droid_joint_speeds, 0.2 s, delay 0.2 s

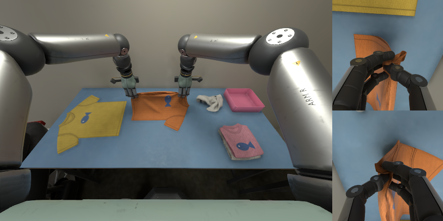R joints 110 8 -122 62 -69 26 -37, 681 -102 138, 9 0 -100, -100 -3 -9, 2, tips 0 -6 142, 23 -1 142, 0 14 147, -23 6 145. L joints 112 22 -123 72 -69 23 -38, 669 206 140, 9 0 -100, 100 4 9, 1, tips 0 3 142, 23 3 141, 0 -15 148, -23 -3 144. Torso joints 658. Base. Head 0 49. Camera 135 1 602, 66 0 -75, 0 -100 0

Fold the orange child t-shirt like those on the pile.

[0.15, 0.04, 0.05, 0.04, -0.03, -0.04, 0.00, 1.00, 0.000, 0.000, 0.000, 0.000, 0.000, 0.000, 0.000, 0.000, 0.000, 0.000, 0.000, 0.000, 0.14, -0.05, 0.02, -0.06, -0.07, 0.00, -0.04, 1.00, 0.000, 0.000, 0.000, 0.000, 0.000, 0.000, 0.000, 0.000, 0.000, 0.000, 0.000, 0.000, 0.000, 0.000, 0.000, 0.00, 0.00, 0.00]
